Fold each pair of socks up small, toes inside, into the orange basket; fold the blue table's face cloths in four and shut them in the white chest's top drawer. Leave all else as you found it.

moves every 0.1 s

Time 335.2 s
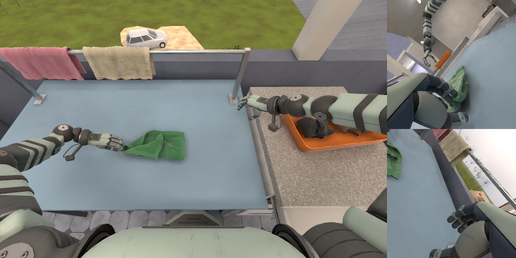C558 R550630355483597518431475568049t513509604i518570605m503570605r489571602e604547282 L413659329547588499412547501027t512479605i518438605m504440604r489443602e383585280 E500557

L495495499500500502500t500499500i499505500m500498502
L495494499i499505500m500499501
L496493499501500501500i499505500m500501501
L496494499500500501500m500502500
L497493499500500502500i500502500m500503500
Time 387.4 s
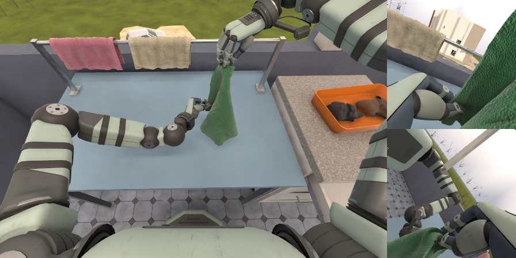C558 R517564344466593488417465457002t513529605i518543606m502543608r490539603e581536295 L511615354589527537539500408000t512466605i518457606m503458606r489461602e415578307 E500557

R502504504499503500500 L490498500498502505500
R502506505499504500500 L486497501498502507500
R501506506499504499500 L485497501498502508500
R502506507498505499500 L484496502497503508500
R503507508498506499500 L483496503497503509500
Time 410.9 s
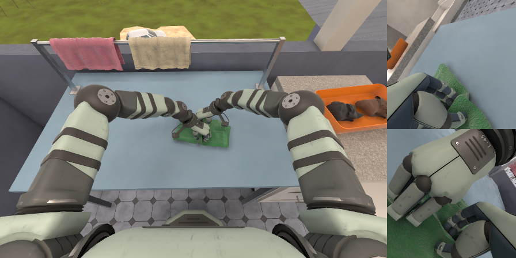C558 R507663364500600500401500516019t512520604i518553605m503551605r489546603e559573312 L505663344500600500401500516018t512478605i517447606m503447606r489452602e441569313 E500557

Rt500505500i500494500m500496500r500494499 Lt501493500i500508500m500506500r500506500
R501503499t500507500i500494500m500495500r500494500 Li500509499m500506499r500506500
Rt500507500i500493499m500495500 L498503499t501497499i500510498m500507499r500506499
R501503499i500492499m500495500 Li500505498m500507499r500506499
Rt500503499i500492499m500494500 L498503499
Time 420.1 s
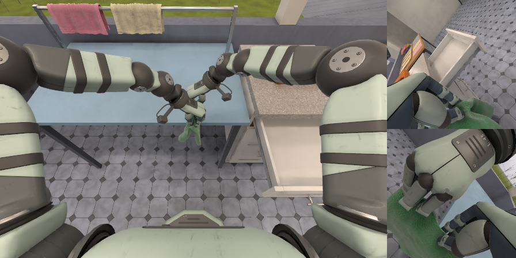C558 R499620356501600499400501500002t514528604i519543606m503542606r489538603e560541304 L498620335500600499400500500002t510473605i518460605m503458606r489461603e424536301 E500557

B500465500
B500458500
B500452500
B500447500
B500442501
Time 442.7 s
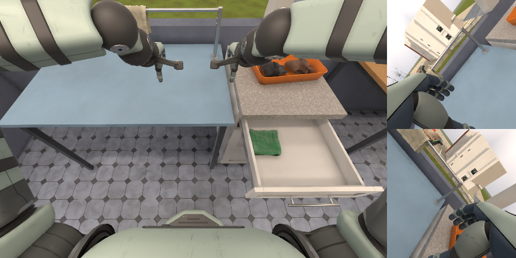C558 R527581362501598522501478598066t512500604i518578605m503578605r489579602e564509277 L470582363501598522499522402066t512500605i518422606m504421605r490421602e418524290 E500557

B501545500
R503499498500500500500 B501539500
B500532499
B500525499
B500518500
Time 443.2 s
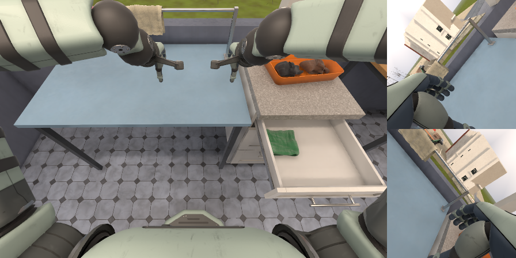C558 R527581362501598522501478598066t512500604i518578605m503578605r489579602e565509277 L471582363501598522499522402066t512500605i518422606m504421605r490421602e419524290 E500557

B501510500
B502504500
B505504500
B511509500
B519515499
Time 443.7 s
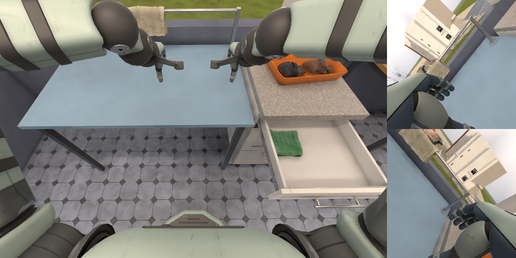C557 R526581363500598522501478598066t512500604i518578605m503578605r489579602e562509278 L470582363500598522499522402066t512500605i518422606m504421605r490421602e416524291 E500557

B525521499
B531526500
B536530500
B542533500
B545536499
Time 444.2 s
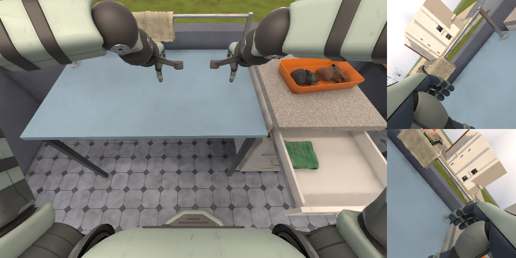C558 R527581363501598522501478598066t512500604i518578605m503578605r489579602e563509278 L470582363500598522499522402066t512500605i518422606m504421605r490421602e417524291 E500557

B549539499
B551542499
B554544500
B555545500
B556545500
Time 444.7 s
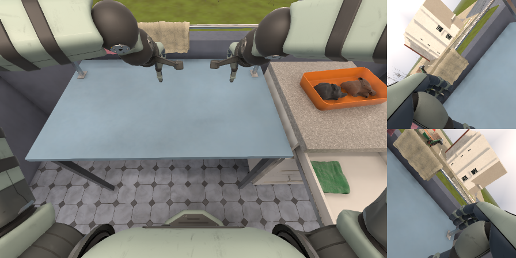C558 R527581362501598522501478598066t512500604i518578605m503578605r489579602e563509277 L470582363500598522499522402066t512500605i518422606m504421605r490421602e418524291 E500557

B556545499
B554544499
B552543499
B550540499
B546537499
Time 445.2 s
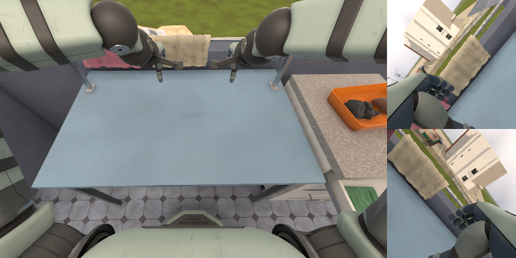C558 R527582362501598522501478598066t512500604i518578605m503578605r489579602e564509276 L470582362501598522499522402066t512500605i518422606m504421605r490421602e418524290 E500557

B543535500
B537531500
B532526500
B526521499
B521517500
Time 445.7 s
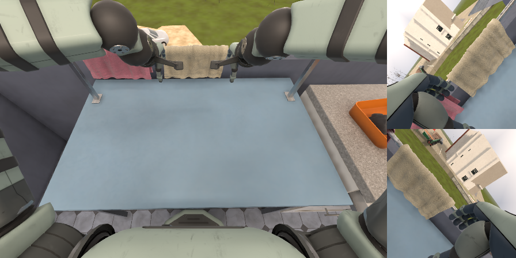C558 R527581362501598522501478598066t512500604i518578605m503578605r489579602e564509276 L470582362501598522499522402066t512500605i518422606m504421605r490421602e418524289 E500557

B515512500
B508506500
hold
hold
hold
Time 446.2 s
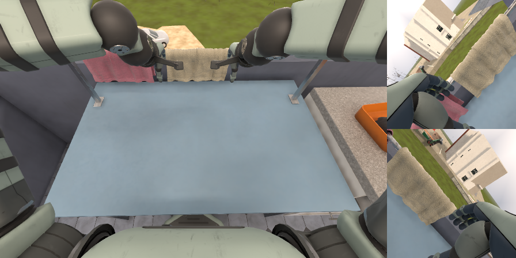C558 R527581362501598522501478598066t512500604i518578605m503578605r489579602e564509276 L470582362500598522499522402066t512500605i518422606m504421605r490421602e418524290 E500557

hold
hold
hold
hold
hold
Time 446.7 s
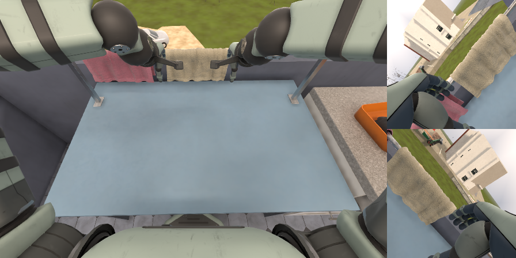C558 R527582362501598522501478598066t512500604i518578605m503578605r489579602e564509277 L470582363500598522499522402066t512500605i518422606m504421605r490421602e418524290 E500557

hold
R501498504 L501498504
R501498512 L502498512
R501498516 L502498516
R501498517 L502498517
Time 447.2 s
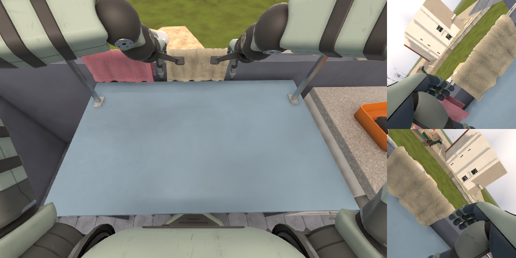C558 R527581367501598522501478598066t512500604i518578605m503578605r489579602e562510280 L471581367500598522499522402066t512500605i518422606m504421605r490421602e419525292 E500557

R502497518 L503497518
R502497518 L503497518
R502497519 L502497518
R501498520 L502498520
R501498521 L502498521500499500500
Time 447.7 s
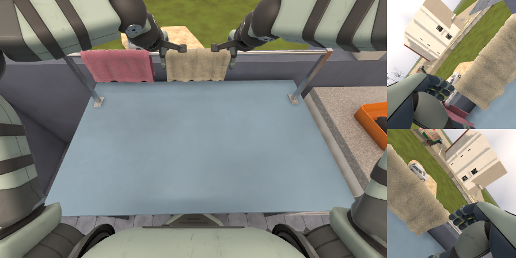C558 R528580377501598522501478598066t512500604i518578605m503578605r489579602e560514285 L472580378500598522499522402066t512500605i518422606m504421605r490421602e425526295 E500557

R501498522500499500500 L502498522
R502498521 L503498521
R502498521 L502498520
R501499521 L501499520
R500499521 L501499520
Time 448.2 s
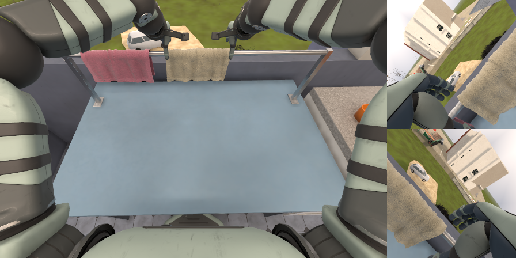C558 R528579390501598521500479598066t512500604i518578605m503578605r489579602e555520292 L473580390500598521499521402066t512500605i518422606m504421605r490421602e433530300 E500557

R500499520 L501499520
R501501520 L501501520501499500500
R501505519 L501505520
R500509519 L500509519
R500513516 L500513515
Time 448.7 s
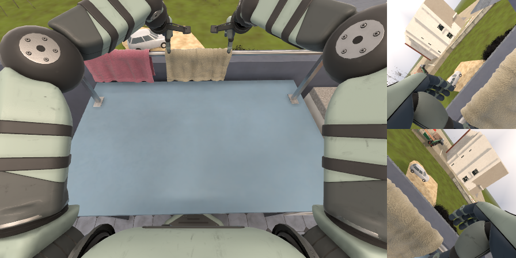C558 R529581401500598521500479598066t512500604i518578605m503578605r489579602e550528299 L474582401500598522500522402066t512500605i518422606m504421605r490421602e443536304 E500557

R499515512 L499515511
R499515507 L500516507
R500515504 L499516504
R501516502 L500516502
R500517501 L500515501500500500500
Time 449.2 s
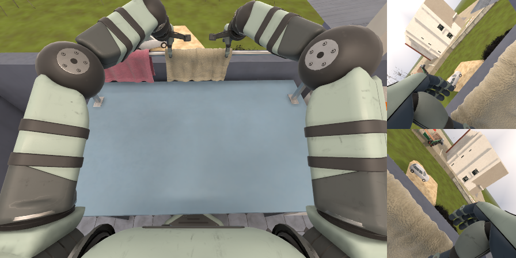C558 R529590406501598521500479598066t512500604i518578605m503578605r489579602e548536303 L474591406500598522500522402066t512500605i518422606m504421605r490421602e446543307 E500557

R500516500 L500516500
R500513500 L499513499
R500507499 L499508498
R500502498
hold
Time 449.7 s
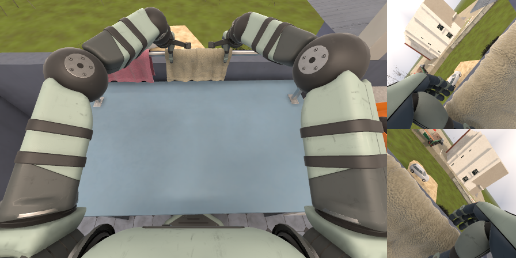C558 R528596407501598521500479598066t512500604i518578605m503578605r489579602e548538304 L474596407500598522500522402066t512500605i518422606m504421605r490421602e446546308 E500557

hold
hold
L499500498
hold
hold
L500499498
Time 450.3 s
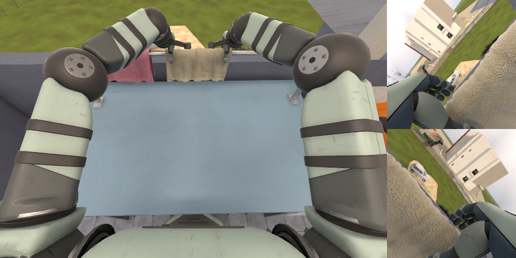C558 R529596407500598521500479598066t512500604i518578605m503578605r489579602e548539304 L474597407500598522500522402066t512500605i518422606m504421605r490421602e446546308 E500557

R500499497
hold
hold
Rt500504500i500496500m500496500r500497500 Lt500498500i500502500m500503500r500503500
Rt500505500i500494500m500495500r500495500 Lt500496500i500504500m500505500r500505500
Rt500505500m500495500r500495500 Lt500496500
